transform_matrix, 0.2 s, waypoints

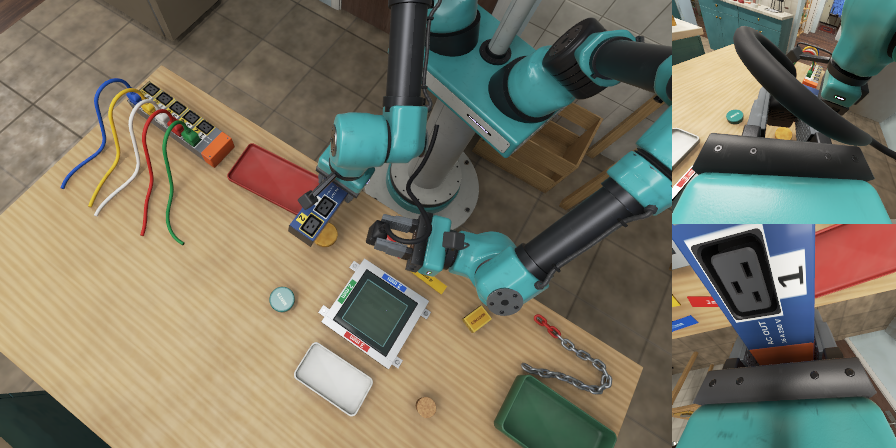R 628 72 163, 4 -13 -99, 26 -96 13, 55. L 659 222 250, 56 -83 -1, -83 -56 2, 33. Camera 885 317 895, -25 -24 -94, -75 66 4
right matrix: 0.964 0.262 0.037 0.628 0.265 -0.956 -0.125 0.072 0.002 0.130 -0.991 0.163; gripper: 0.055
left matrix: 0.020 -0.831 0.556 0.659 0.001 -0.557 -0.831 0.222 1.000 0.017 -0.011 0.250; gripper: 0.033

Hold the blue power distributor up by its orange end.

right matrix: 0.837 0.542 0.077 0.580 0.547 -0.822 -0.156 0.135 -0.021 0.173 -0.985 0.173; gripper: 0.045
left matrix: 0.022 -0.830 0.557 0.659 0.000 -0.557 -0.830 0.222 1.000 0.018 -0.012 0.250; gripper: 0.023
